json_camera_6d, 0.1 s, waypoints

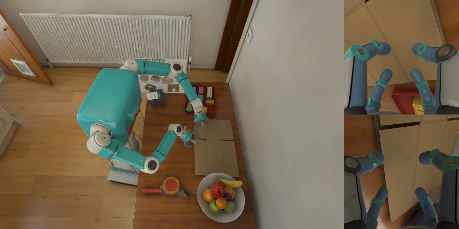R 156 193 1438, 64 46 62, 51 36 -78, 64, tips 0 -39 123, 39 0 123, 0 39 123, -38 0 123. L 227 73 1531, 27 68 69, -93 36 1, 43, tips 0 28 123, 29 0 123, 0 -29 123, -28 0 123. Base. Camera 2129, 1 -56 -83
{"right": {"position": [0.156, 0.193, 1.438], "rotation": [0.581, -0.814, 0.003, 0.508, 0.359, -0.783], "gripper": 0.064, "thumb": [0.000, -0.039, 0.123], "index": [0.039, 0.000, 0.123], "middle": [0.000, 0.039, 0.123], "ring": [-0.038, 0.000, 0.123]}, "left": {"position": [0.227, 0.073, 1.531], "rotation": [0.236, 0.644, -0.728, -0.934, 0.358, 0.015], "gripper": 0.043, "thumb": [0.000, 0.028, 0.123], "index": [0.029, 0.000, 0.123], "middle": [0.000, -0.029, 0.123], "ring": [-0.028, 0.000, 0.123]}, "base": [0.000, 0.000, 0.000]}

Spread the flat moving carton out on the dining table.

{"right": {"position": [0.157, 0.194, 1.441], "rotation": [0.579, -0.815, 0.004, 0.509, 0.358, -0.783], "gripper": 0.065, "thumb": [0.000, -0.039, 0.124], "index": [0.039, 0.000, 0.123], "middle": [0.000, 0.039, 0.123], "ring": [-0.038, 0.000, 0.123]}, "left": {"position": [0.227, 0.074, 1.533], "rotation": [0.243, 0.639, -0.730, -0.934, 0.358, 0.003], "gripper": 0.043, "thumb": [0.000, 0.028, 0.123], "index": [0.029, 0.000, 0.123], "middle": [0.000, -0.029, 0.123], "ring": [-0.028, 0.000, 0.123]}, "base": [0.000, 0.000, 0.000]}
